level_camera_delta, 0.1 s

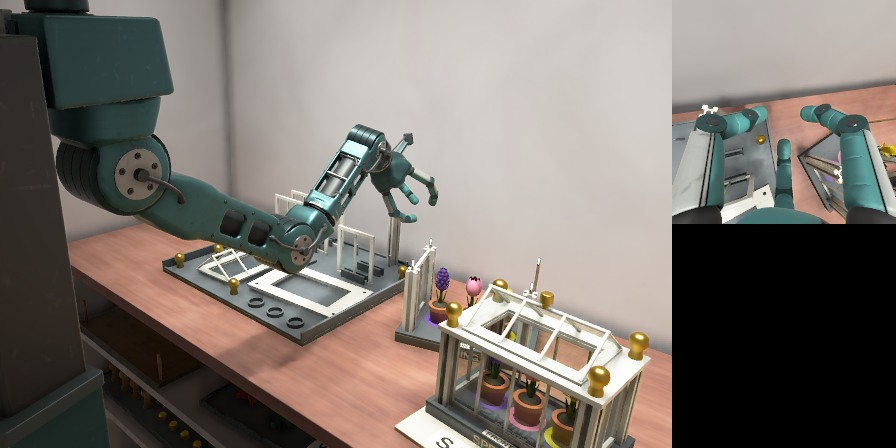R 194 376 1181, 64 73 24, 23 12 -97, 46, tips 0 -31 152, 27 16 152, -27 16 152. Base. Camera 573, 1 34 94, 100 -2 0

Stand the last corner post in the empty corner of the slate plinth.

R479504548497487490501t500500500i500501500m500500500 B500500500
